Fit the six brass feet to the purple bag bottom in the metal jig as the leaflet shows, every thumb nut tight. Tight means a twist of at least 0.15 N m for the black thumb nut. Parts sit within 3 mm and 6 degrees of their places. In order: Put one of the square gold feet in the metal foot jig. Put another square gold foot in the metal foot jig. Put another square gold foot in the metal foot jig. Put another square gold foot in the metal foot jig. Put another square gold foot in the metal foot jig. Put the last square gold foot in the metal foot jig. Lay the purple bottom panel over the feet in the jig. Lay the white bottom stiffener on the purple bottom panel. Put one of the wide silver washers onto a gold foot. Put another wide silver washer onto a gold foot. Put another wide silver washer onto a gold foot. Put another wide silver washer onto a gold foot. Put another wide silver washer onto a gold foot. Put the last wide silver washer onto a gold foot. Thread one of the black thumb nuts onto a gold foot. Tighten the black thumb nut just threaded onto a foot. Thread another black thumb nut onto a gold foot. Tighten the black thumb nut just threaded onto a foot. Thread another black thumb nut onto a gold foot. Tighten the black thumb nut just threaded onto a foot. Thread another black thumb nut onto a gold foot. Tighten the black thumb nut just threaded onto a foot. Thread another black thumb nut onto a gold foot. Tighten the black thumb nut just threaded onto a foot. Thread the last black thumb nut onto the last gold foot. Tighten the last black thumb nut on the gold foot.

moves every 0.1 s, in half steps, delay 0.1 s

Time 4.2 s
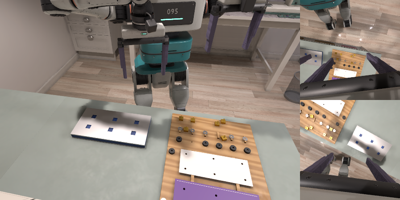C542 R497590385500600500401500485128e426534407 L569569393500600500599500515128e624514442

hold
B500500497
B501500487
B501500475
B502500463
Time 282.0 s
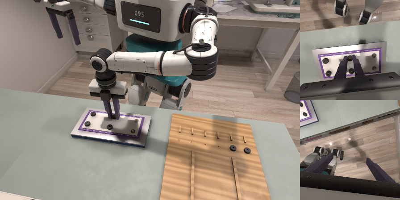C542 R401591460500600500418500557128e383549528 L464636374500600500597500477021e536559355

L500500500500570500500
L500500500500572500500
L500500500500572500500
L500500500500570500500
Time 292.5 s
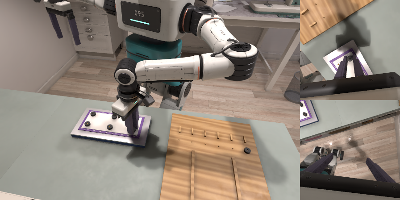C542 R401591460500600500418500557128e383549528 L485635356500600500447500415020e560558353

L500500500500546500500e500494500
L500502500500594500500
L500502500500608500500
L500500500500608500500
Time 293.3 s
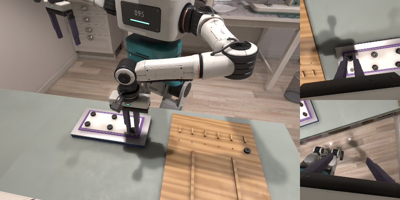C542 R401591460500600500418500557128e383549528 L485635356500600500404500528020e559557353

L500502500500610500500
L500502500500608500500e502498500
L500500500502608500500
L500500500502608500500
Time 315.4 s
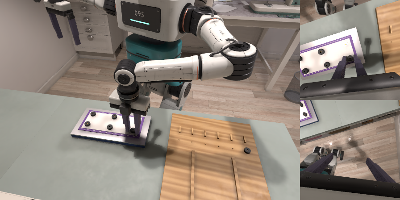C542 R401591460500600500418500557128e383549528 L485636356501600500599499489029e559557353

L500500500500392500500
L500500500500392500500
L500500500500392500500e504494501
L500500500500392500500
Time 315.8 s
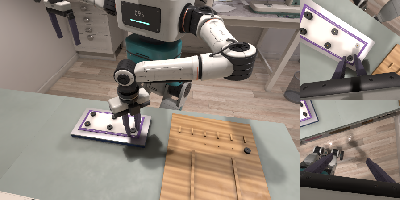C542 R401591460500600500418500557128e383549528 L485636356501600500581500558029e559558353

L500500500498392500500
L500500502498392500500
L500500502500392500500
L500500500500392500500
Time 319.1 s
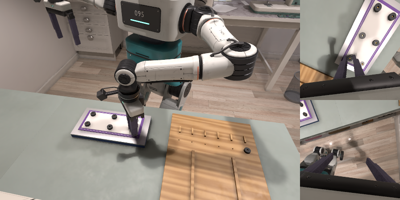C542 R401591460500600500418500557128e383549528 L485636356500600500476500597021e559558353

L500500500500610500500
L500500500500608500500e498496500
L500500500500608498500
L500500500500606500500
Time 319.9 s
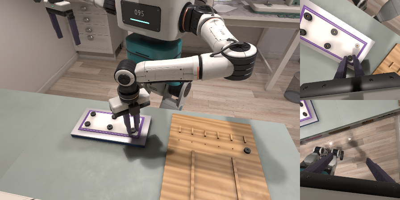C542 R401591460500600500418500557128e383548528 L485636356500600500593500537021e559558353

Re500502500 L500500500500562500500e500494500
L500500500500560500500
L500500500500560500500
L500500500500558500500
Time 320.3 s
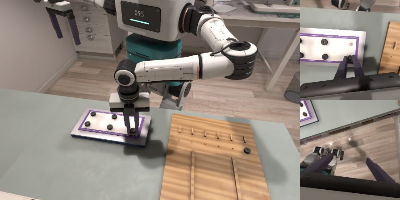C542 R401591460500600500418500557128e383549528 L485636356500600500600500498020e559557353

L500500500500544500500
L500500500500530500500
L500500500500522500500
L500500500500522500500
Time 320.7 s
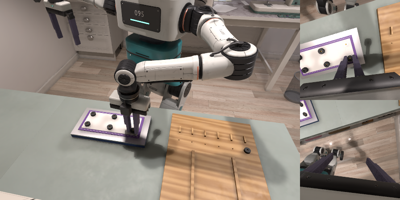C542 R401591460500600500418500557128e383549528 L485636356500600500595500469020e559558353

L500500500500522500500
L500500500500522500500
L500500500500496500500
hold
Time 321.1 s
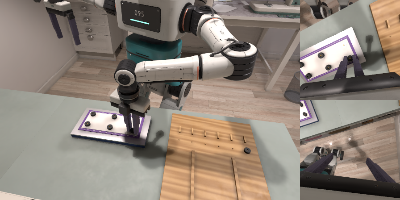C542 R401591460500600500418500557128e383549528 L485636356500600500591500459020e559558353

hold
hold
hold
L500500500500528500500
L500500500500558500500
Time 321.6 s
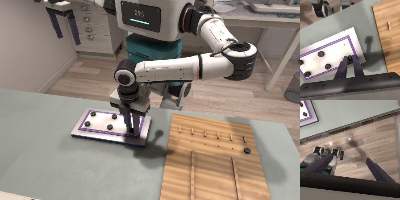C542 R401591460500600500418500557128e383549528 L485636356500600500588500453020e559558353

L500500500500572500500
L500500500500568500500
L500500500500542500500
L500500500500516500500
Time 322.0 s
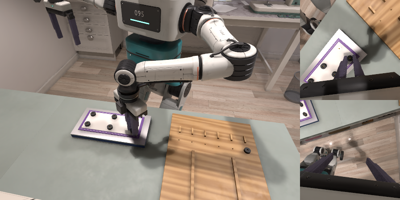C542 R401591460500600500418500557128e383549528 L485636356500600500561500421020e559558353

hold
hold
L500500500500504500511
hold
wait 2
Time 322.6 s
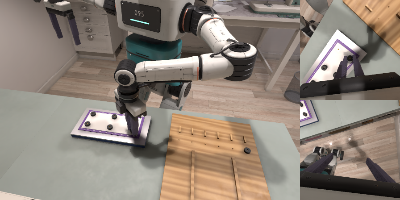C542 R401591460500600500418500557128e383549528 L485636356500600500560500420020e559558353

hold
hold
L502492500
L502476500
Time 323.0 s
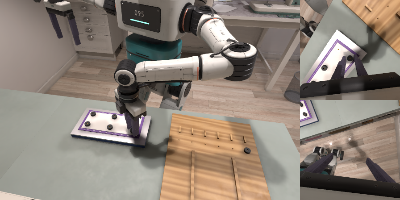C542 R401591460500600500418500557128e383549528 L485636356500600500559500419031e559558353

L521466497500492500500
L554466491500480500500
L580474488500470500500
L595486486500466500500e594492522
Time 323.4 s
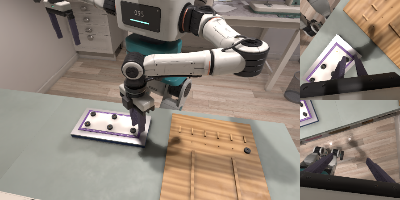C542 R401591460500600500418500557128e383549528 L493629355500600500567500426031e566556354

L599496485500466500500e597496531
L601502485502464498500e592500536
L601500485502464498500
L601500485500466498500
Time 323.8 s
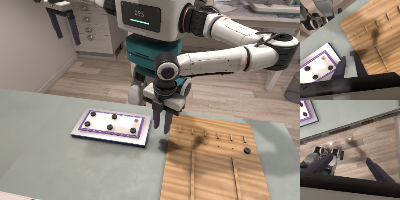C542 R401590459500600500418500557128e383548528 L518628351499600500586501450031e592555363

L601500485500466498500
L601500483500466498500
L601502483500464498500
L601502485500464500500
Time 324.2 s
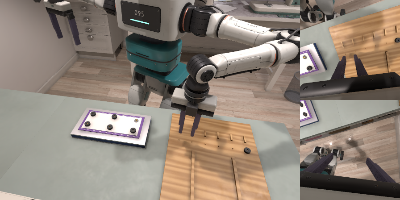C542 R401591460500600500418500557128e383549528 L538628348500600500596500471031e606557373

L601500485500466500500
L601498483500466498500
L601500483500464498500
L601500483500464498500e532510561
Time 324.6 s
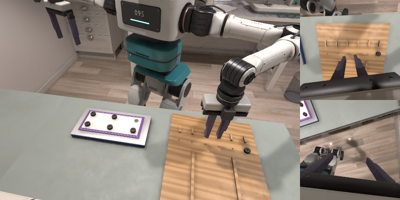C542 R401591460500600500418500557128e383549528 L561628344499600500600501498031e619559388

L601502485500466498500e527512554
L599504485500466498500e522510549
L591510486500468498500e517506541
L572520487500474498500e510504528
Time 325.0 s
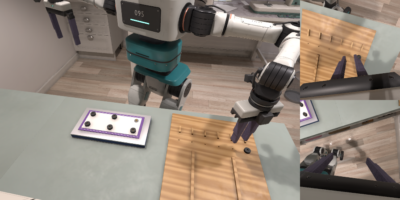C542 R401590460500600500418500557128e383548528 L585629340499600500596501528031e627561403

L547526492500482498500
L521526495
L506520499
L500510500498500500500
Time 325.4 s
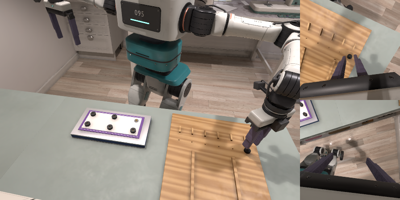C542 R401591460500600500418500557128e383548528 L592635339500600501594500535031e627561404

hold
hold
L500500500
L500504498
L499514494500502500500
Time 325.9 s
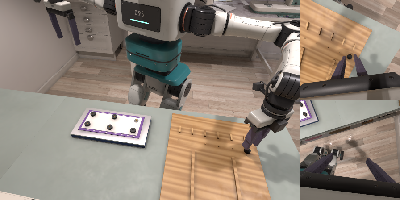C542 R401591460500600500418500557128e383548528 L592635339500600500593500536031e627561405

L497522492
L499528496
L500524500
L500516500
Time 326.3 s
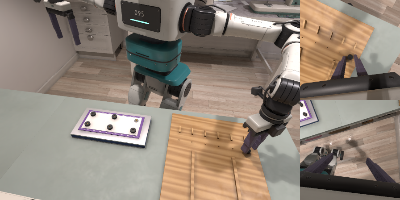C542 R401591460500600500418500557128e383548528 L591640338500600500594500535031e627561403

L500510500500500500469
hold
hold
hold
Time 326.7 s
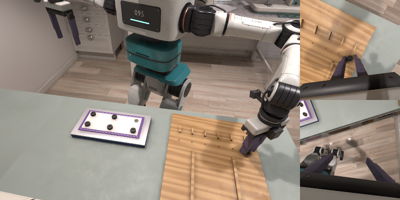C542 R401591460500600500418500557128e383548528 L591642338500600500594500535023e627561403

hold
hold
L500490500
L500474500500498500500
L487456504500478500500
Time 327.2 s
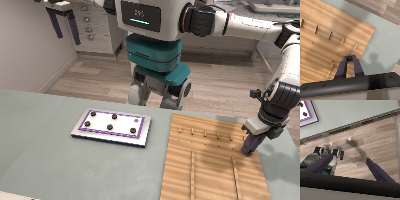C542 R401591460500600500418500557128e383548528 L591641338500600500594500535021e627561403

L466440510500444500500e500506500
L443446517500420500500e495508489
L420468524502410500500
L406486528502408500500
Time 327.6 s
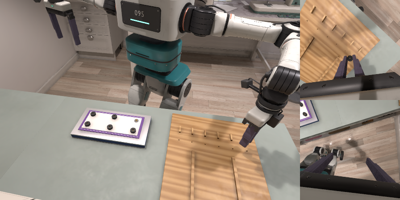C542 R401590460500600500418500557128e383548528 L582629341500600499568501573020e626561401

L403496530502408500500
L403500530500406502500
L401502531500406502500
L401500529500406502500
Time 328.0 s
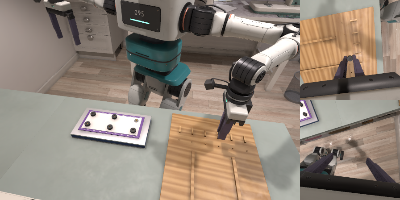C542 R401591460500600500418500557128e383548528 L563628346501600500513500599020e622560393

L403500530500406502500
L403500530502406502500
L403500530502406502500
L401500529500406500500e428490434
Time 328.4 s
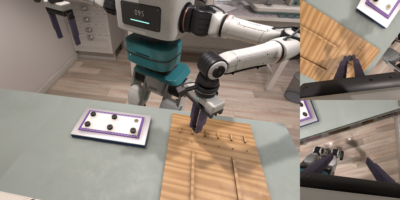C542 R401591460500600500418500557128e383548528 L538628354500600500437500578020e608558375

L399500529500406500500e422482435
L399500531500404500500
L399500531500402500500
L399500531500400502500
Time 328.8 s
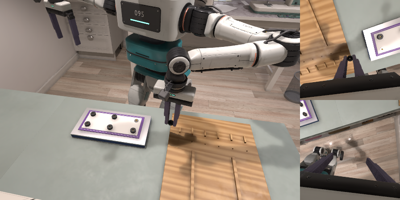C542 R401591460500600500418500557128e383549528 L519628360501600500403501526020e593555364

L399500531500402502500
L401502529500406502500
L416510525500420500500e410498480
L437518518500440500500e431502489
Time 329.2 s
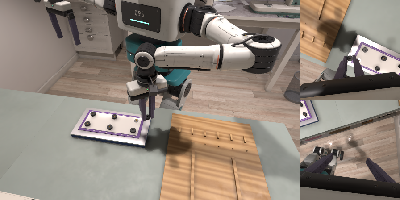C542 R401591460500600500418500557128e383548528 L494629368500600500415501447020e565554354

L464522509500468502500e464508495
L487522504500490502500e488508498
L498514502
hold
